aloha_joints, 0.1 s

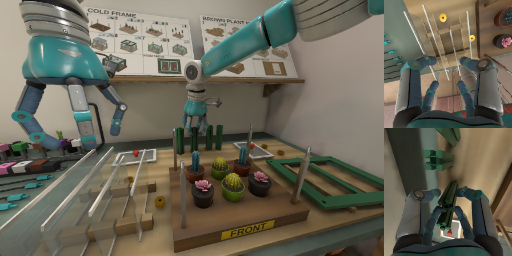R joints 98 27 -108 53 -69 60 85, 636 -141 952, 22 0 -98, -70 69 -16, 39, tips 0 -27 123, 26 0 123, 0 26 123, -27 0 124. L joints 100 46 -83 110 -76 81 21, 392 98 1040, 0 0 -100, 48 -88 0, 61, tips 0 38 123, 37 0 123, 0 -37 123, -37 0 123. Torso joints 470. Base. Camera 168 -21 1109, 93 -22 -29, -23 -97 0
[1.750, 0.796, -1.452, 1.915, -1.327, 1.410, 0.374, 0.49, 0.000, 0.038, 0.123, 0.037, 0.000, 0.123, 0.000, -0.037, 0.123, -0.037, 0.000, 0.123, 1.716, 0.465, -1.893, 0.919, -1.203, 1.055, 1.487, 0.31, 0.000, -0.027, 0.123, 0.026, 0.000, 0.123, 0.000, 0.026, 0.123, -0.027, 0.000, 0.124, 0.470, 0.000, 0.000, 0.000]

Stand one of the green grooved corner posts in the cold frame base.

[1.750, 0.797, -1.452, 1.915, -1.327, 1.410, 0.373, 0.49, 0.000, 0.038, 0.123, 0.038, 0.000, 0.123, 0.000, -0.038, 0.123, -0.038, 0.000, 0.123, 1.717, 0.465, -1.893, 0.919, -1.203, 1.056, 1.487, 0.24, 0.000, -0.022, 0.123, 0.021, 0.000, 0.123, 0.000, 0.021, 0.123, -0.021, 0.000, 0.124, 0.470, 0.000, 0.000, 0.000]
